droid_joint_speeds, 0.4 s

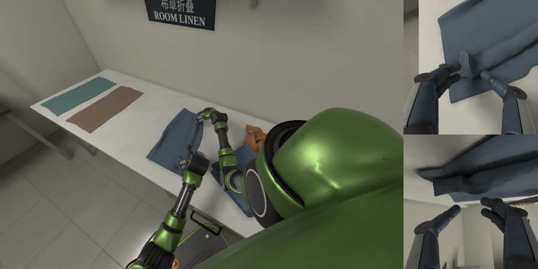R joints 29 20 83 17 -38 -130, 723 -444 865, 76 39 -53, -45 89 0, 36, tips 0 -27 146, 12 26 146, -12 26 146. L joints -59 17 95 -17 -73 138, 470 -191 847, 59 30 -75, 14 -95 -27, 36, tips 0 27 146, 12 -26 147, -12 -26 147. Torso joints 547. Base. Head -35 50. Camera 96 -47 1549, 53 -37 -77, -57 -82 0

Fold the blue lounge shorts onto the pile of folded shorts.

[0.01, 0.01, 0.33, -0.32, -0.55, 0.05, 0.62, 0.000, -0.013, 0.000, 0.000, 0.011, 0.000, 0.000, 0.011, 0.000, 0.03, 0.05, 0.23, 0.29, -0.32, 0.08, 0.62, 0.000, 0.012, 0.000, 0.000, -0.012, 0.000, 0.000, -0.012, 0.000, 0.000, 0.000, 0.000, 0.000, 0.00, 0.00]
